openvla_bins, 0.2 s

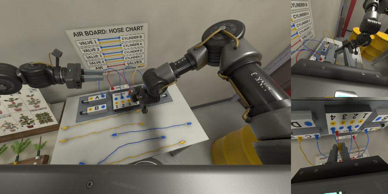R -67 -25 628, -40 -10 91, -86 39 -34, 14. L -204 -97 459, 90 -9 42, 34 74 -58, 28. Base. Head 0 53. Camera 649, 0 -61 -80

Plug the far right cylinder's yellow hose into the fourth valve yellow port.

126 136 155 121 147 145 1 128 128 128 128 128 128 64 128 128 128 128 128
